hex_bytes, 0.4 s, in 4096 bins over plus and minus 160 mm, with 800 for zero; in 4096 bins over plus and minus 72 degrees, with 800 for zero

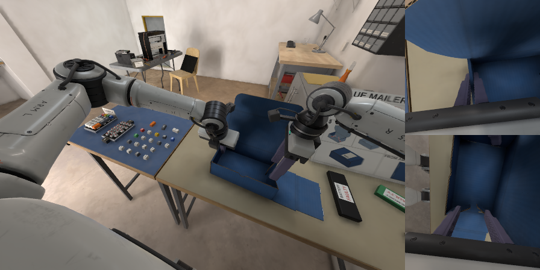R 248 391 268, -6 100 3, 43 0 90, 65. L 80 432 388, 19 91 37, 89 0 -46, 9. Base. Camera 472, 0 67 74, 100 0 0

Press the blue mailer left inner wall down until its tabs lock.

9BF68B6BB5D38B07F18A67F880380B800800800F0C800800800
